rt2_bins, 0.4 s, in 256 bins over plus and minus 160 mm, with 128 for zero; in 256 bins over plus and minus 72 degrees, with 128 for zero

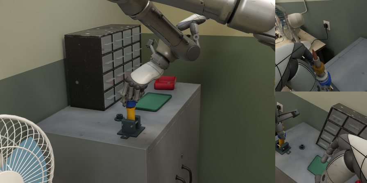R 493 -96 1139, -9 22 -97, 93 37 0, 16, tips 16 28 122, 18 74 124, 7 47 80, -11 43 71. L 551 172 1011, 38 -5 -92, -14 -99 0, 20, tips 15 -26 134, 17 -75 135, 7 -48 68, -11 -46 60. Base. Camera -66 1000 1364, 55 -78 -30, -82 -57 -2

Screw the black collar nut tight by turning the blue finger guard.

0 128 128 128 128 128 128 215 128 128 128 128 128 128 128 128 128 128 128 128 128 128 129 128 128 169 202 128 131 127 128 125 128 128 128 128 128 128 128 128 128 128
